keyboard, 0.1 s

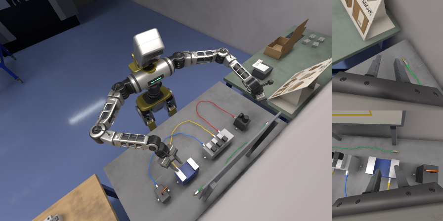R -40 869 251, 50 81 -31, -52 0 -85, 35. L 573 918 689, 62 79 -4, -6 0 -100, 35. Base. Camera 1067, -10 81 58, 99 12 0

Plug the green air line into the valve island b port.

B 1 0 -1.9
